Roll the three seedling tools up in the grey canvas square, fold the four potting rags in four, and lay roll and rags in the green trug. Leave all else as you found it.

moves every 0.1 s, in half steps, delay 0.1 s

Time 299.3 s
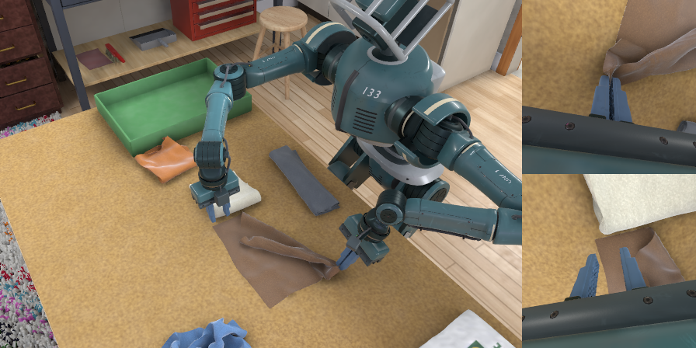C543 R475737461504600502587495550030e481682535 L549740425463593497450483585003e642681405

L502474497504480489500
L500478496504478489500
L497482494506474490500
L491486492505470491500
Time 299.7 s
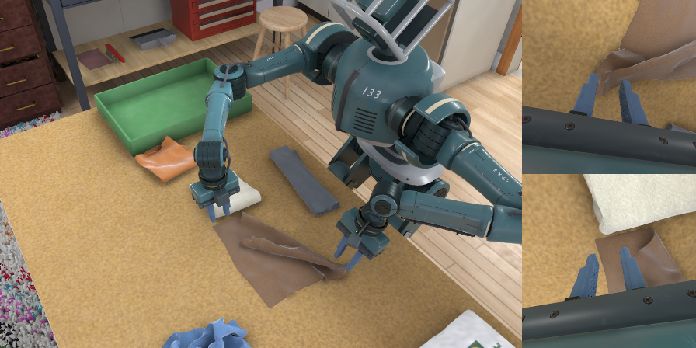C543 R475736461504600502587495550030e481682535 L549735424471596495436485575030e638678403

L483490490505468491500
L476490486507468492500e454474487
L470490485507468492500e451468488
L466490483507468492500
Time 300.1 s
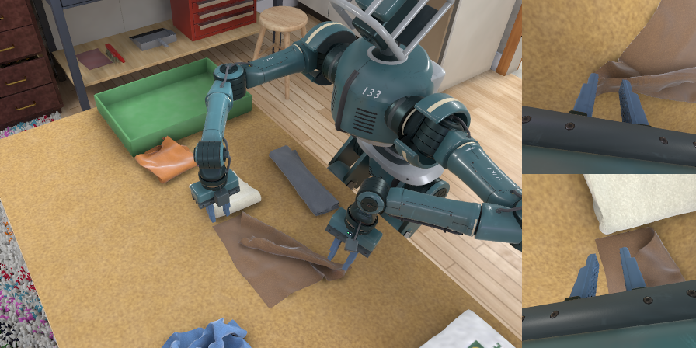C543 R475736461504600502587495550030e481682535 L545733421478597494419486557030e630674400

L463492481507468492500
L458494480507468492500
L457494479504468493500
L455494478504466493500
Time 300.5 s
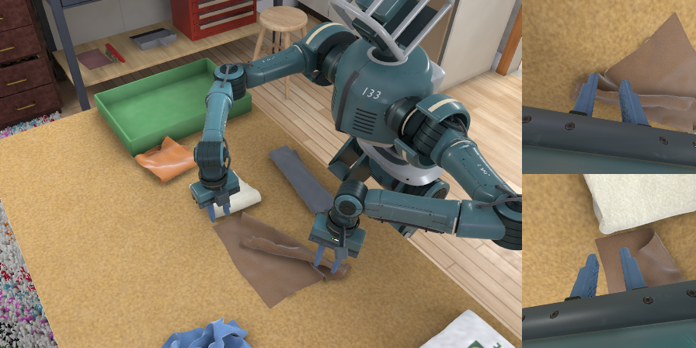C543 R475736461504600502587495550030e481682535 L536731417485599494407488534030e618668398

L458496480507468492500
L460498481507468492500
L460500481504468493500
L462502482504468493500
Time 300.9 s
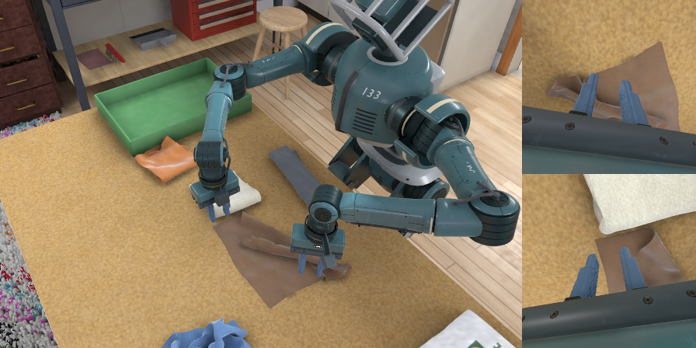C543 R475736461504600502587495550030e481682535 L526730413493600496400494507030e603664398

L462506485504466493500
L461510484504466493500
L461514484503468495500
L461514484503468495500
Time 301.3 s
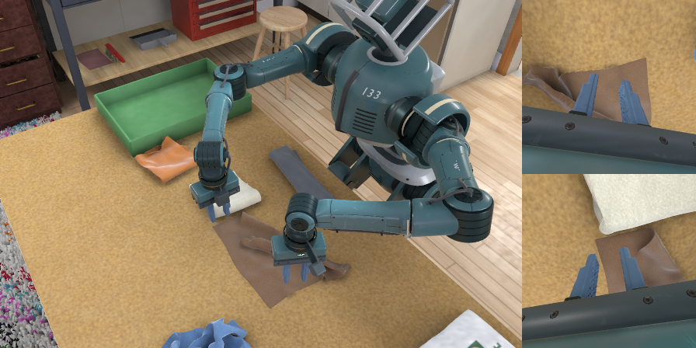C543 R475736461504600502587495550030e481682535 L518732409499600498402499481030e592664399

L461518484504468493500
L459520483504468493500
L459522483504466493500e447506515
L461522487503468495500
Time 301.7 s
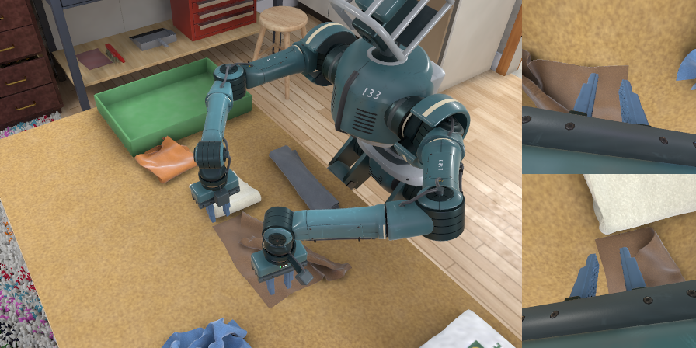C543 R475736461504600502587495550030e481682535 L510736406504600502408505461030e583665401

L475514492502482497500
hold
hold
L501500498499500502500
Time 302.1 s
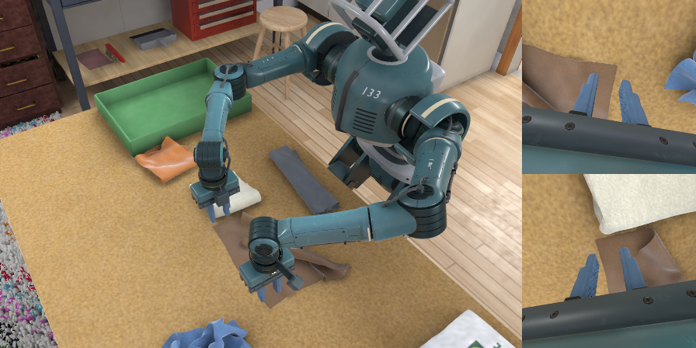C543 R475737461504600502587495550030e481682535 L506739405506600504414508450030e576667404

hold
R500502500 L500502500
R496516500501500498500 L502512501
R494532499 L504524500
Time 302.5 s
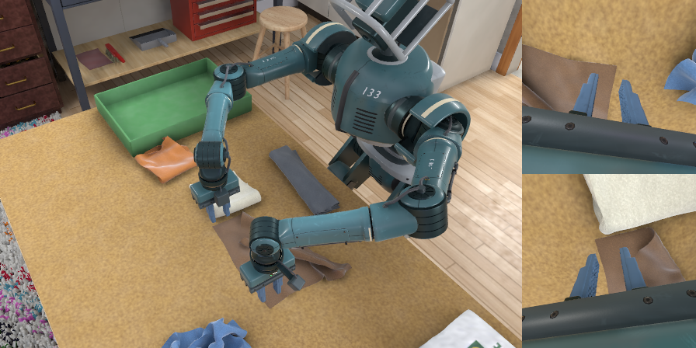C543 R475738461505600502587495550030e481682535 L506740405506600504414507450030e576667403

R495536497501500498500 L505528499
R497530498 L503526499
R498524499 L500522500
R500520500 L500518500
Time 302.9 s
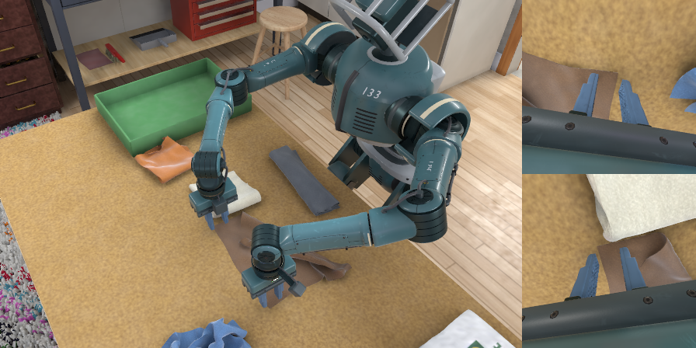C543 R474744461506600503586494550030e482685534 L506745405506600504414507450030e576669403

R500516500 L500514500
R500512500 L500510500
R500508500 L500506500
hold
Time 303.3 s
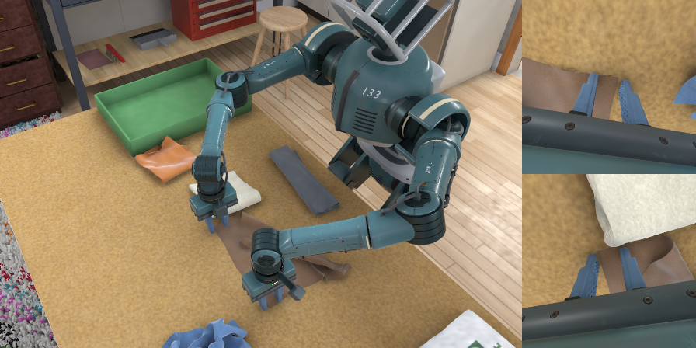C543 R474747461506600503587494550030e482687534 L506747405506600504413507450030e576671403

R500502500501500498500
hold
L500502500
R500504500500500500497 L500502500500500500497
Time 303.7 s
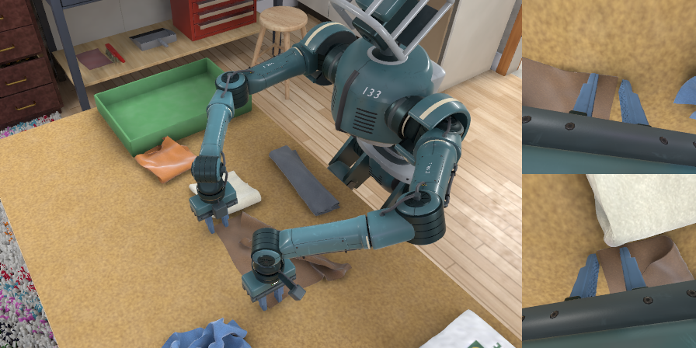C543 R474747461506600503586493550030e482687533 L506747405506600503413507450030e576671403

L502502501501500498500
R503502502501500498500 L502502501501500498497
R505502503502500497497 L503502502501500498500
R505502503 L503502502501500498497
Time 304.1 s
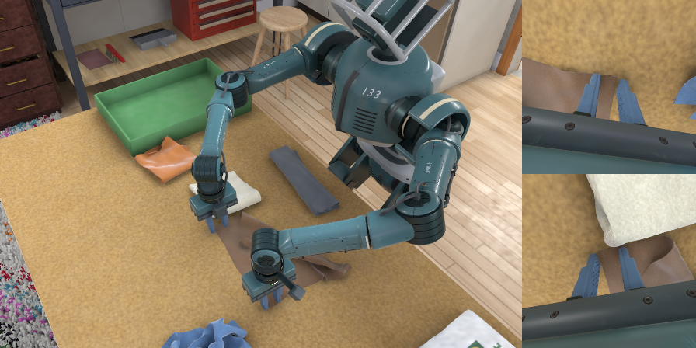C543 R474747461507600503587493550024e482687534 L507747405506600504414507450024e576671403

R505502503503500499497 L503502502
L505502503501500498497
R505502503501500498497
L503502502501500498497
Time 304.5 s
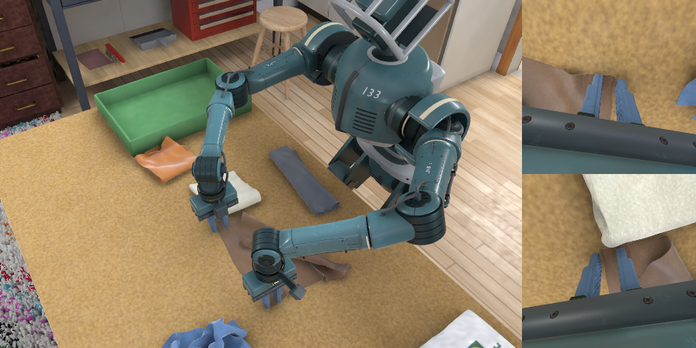C543 R475747461507600504587492549019e482687534 L507748405507600504414508450019e576671403

R503502502502500497497 L503502502502500497500
R505502503 L503502502502500497497
R505502503502498497497 L503502502
R505502503502498497500 L505502503502500497497
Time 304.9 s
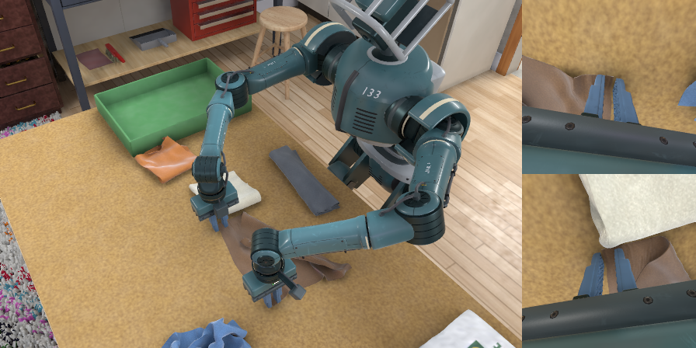C543 R475747462508600504586491550014e482687534 L508748406508600505414510450013e576671403

R505502503502500497497 L505502503
R505502503502500497500 L503502502502500497497
R503502502502500497497 L505502503502500497500
R503502502502500497500 L503502502502500497497
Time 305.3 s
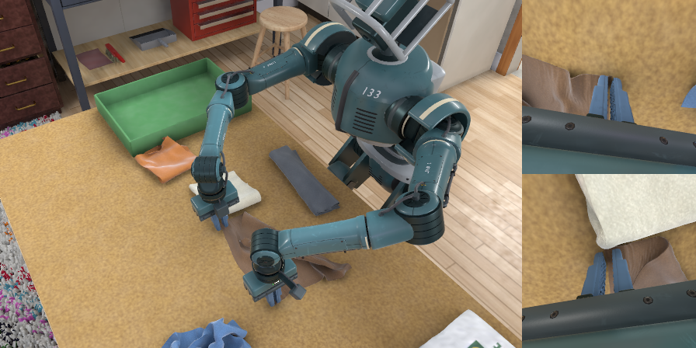C543 R476747462510599506586488550007e482687533 L509748406510599506414512451006e575671403

R503502502502500497497 L503502502502500497500
R503502502502500497500 L503502502502500497500
R503502502502500497500 L503502502502500497500
R503502502502500497500
